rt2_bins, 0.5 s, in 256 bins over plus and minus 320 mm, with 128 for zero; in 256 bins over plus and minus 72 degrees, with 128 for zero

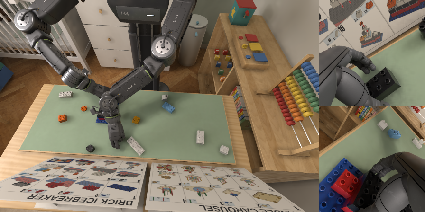R 386 -142 52, -1 0 -100, -2 100 0, 61, tips 12 2 104, 19 75 106, 4 75 105, -8 36 47, -18 35 43. L 596 -61 31, -1 0 -100, -97 -25 1, 58, tips 12 -4 105, 20 -73 105, 6 -76 105, -9 -34 55, -18 -33 50. Base. Camera 803 132 700, -51 0 -86, -5 100 3

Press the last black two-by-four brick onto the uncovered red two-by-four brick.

0 128 128 128 128 128 128 0 128 123 128 128 134 128 128 134 128 128 128 129 128 127 129 128 128 128 128 128 128 212 128 121 128 128 133 128 128 135 128 128 128 128 128 128 128 128 128 128
